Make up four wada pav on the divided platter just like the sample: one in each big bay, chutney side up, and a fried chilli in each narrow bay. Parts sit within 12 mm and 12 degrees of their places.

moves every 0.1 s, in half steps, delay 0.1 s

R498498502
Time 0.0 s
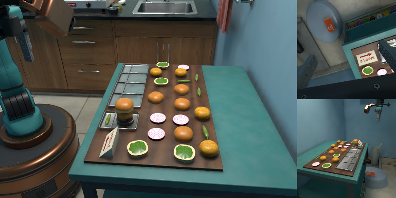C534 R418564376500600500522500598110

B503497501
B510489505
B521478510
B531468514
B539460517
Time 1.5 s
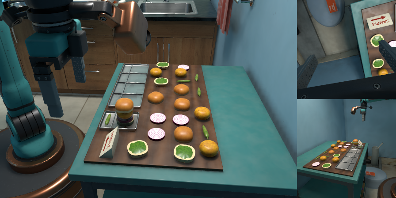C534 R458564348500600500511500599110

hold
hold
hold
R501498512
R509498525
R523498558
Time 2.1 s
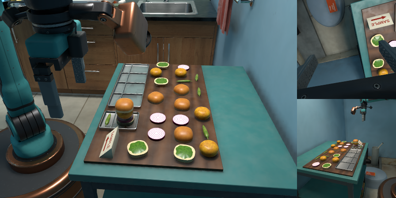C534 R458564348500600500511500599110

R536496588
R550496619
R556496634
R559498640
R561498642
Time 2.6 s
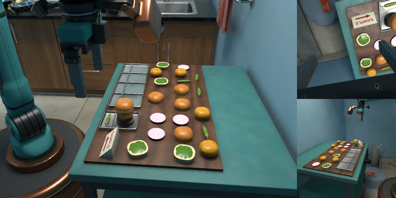C534 R466564366499600500511500599110

R561498642
R561498642
R559498644
R559496644
R561498644
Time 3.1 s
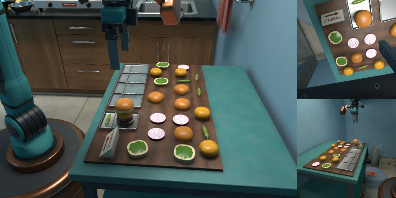C534 R479564395499600499511501599110

R561498642
R561500642
R561504642
R558516636
R553526623
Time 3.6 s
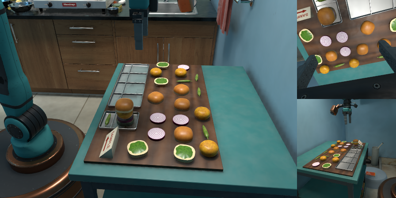C534 R492565425499600499511501599110

R539530592
R523528560
R509518527
R503508510
hold
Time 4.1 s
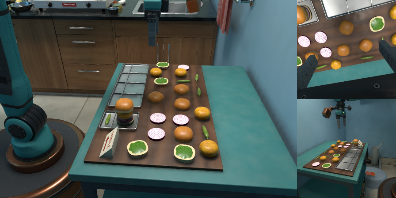C534 R500570443499600500511501599110

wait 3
R496496500
hold
hold
E492507
E468527
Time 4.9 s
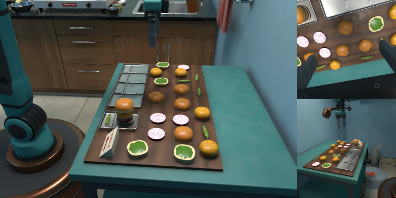C534 R501570444500600500511500599110

E434555
E402582
E382598
E382599
E401583
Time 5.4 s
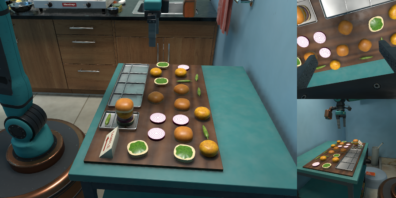C534 R501570444500600500511500599110

E436554
hold
hold
hold
hold
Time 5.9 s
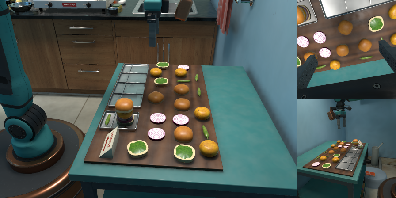C534 R501570444500600500511500599110

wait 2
R501498488
R507500469500502500460
R518512429500504500460
R528528390500506500462
R535556357500508500500
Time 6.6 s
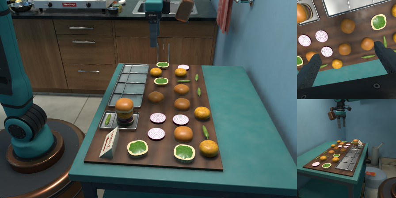C534 R502571439500600500512500599084

R538582342498510500500
R539606337498510498500
R540622336498510498500
R540630335498508498500
R540630334498508500500
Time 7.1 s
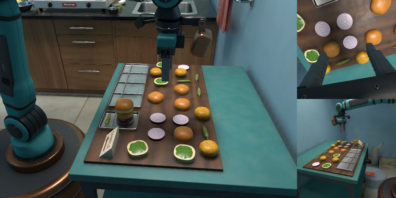C534 R510588407500600500519500598068

R539622339498508500500
R535608351498508500500
R527584387498508498500
R517560426
R508530465
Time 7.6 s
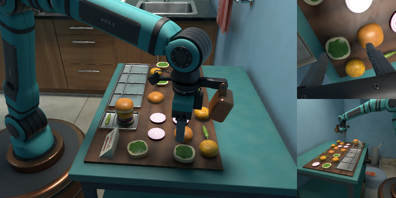C534 R518614375499600501525499597068

hold
hold
hold
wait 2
R501496504
hold
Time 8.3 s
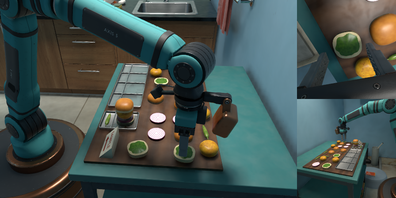C534 R519618370500600500526500597068

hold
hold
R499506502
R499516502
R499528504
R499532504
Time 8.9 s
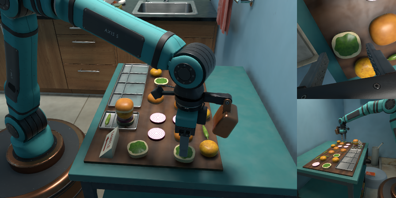C534 R520619370500600500526500597068

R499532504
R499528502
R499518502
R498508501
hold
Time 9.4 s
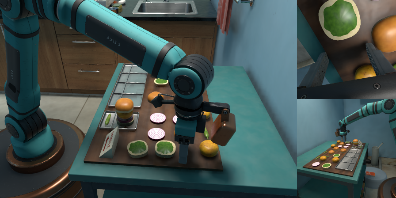C534 R520626370500600500526500597068

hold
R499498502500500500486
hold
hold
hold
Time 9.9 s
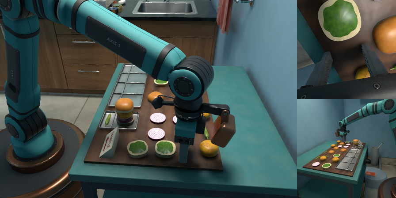C534 R520626370500600500526500597054

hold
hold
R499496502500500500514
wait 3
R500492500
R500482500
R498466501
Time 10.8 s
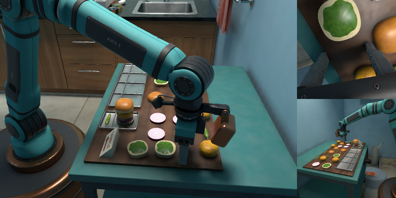C534 R520626370500600500526500597068

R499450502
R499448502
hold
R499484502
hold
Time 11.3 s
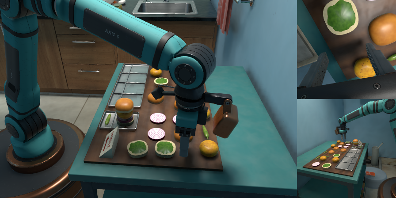C534 R520618370500600500526500597068

hold
R489496505500498500500
R475496509500494500500
R449496518500488500500
R430496526500484500500
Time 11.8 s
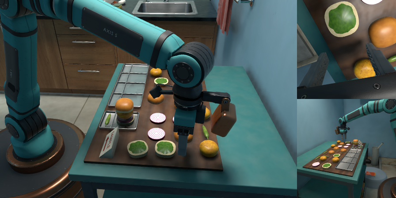C534 R518618371500600500524500597068

R432498526500486500500
R449498519500490500500
R474498511
hold
hold
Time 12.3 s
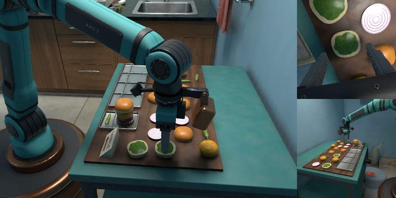C534 R507618375500600500516500599068

hold
R498506500
R498516500
R498528500
R498532502
R498532502
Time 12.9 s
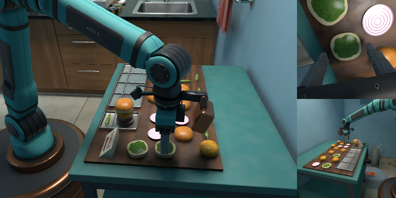C534 R507621375500600500516500599068

R498526502
R498518502
R498508502
R498502502
hold
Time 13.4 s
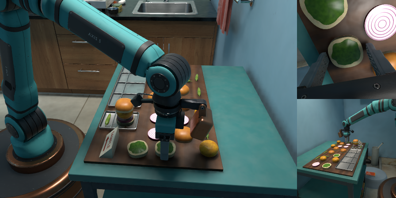C534 R507626375500600500516500599068

R498498500500500498486
hold
hold
R498496502500500500496
hold
hold
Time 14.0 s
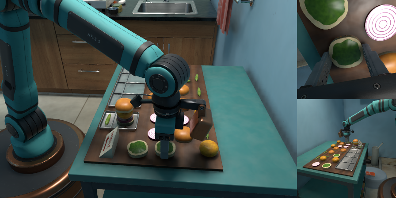C534 R507626375500600500516500599055

hold
R498484502
R497470507
R489444522
R479426546500498500500
R463410583
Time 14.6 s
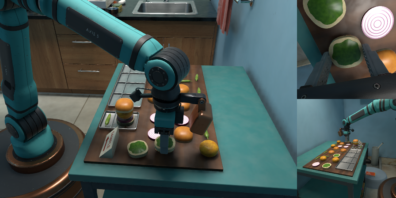C534 R506621376500600500516500599055

R450404615500496500500
R440410637500496500500
R436422643500494500500
R436450647
R437476648500494500500
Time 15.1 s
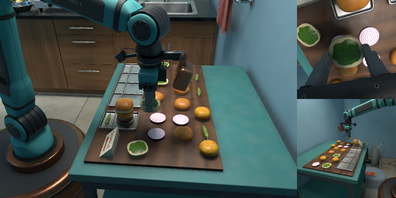C534 R496603401500600500513500599055

R436510647
R437536645502494502500
R440558633
R448568616502496502500
R464574582
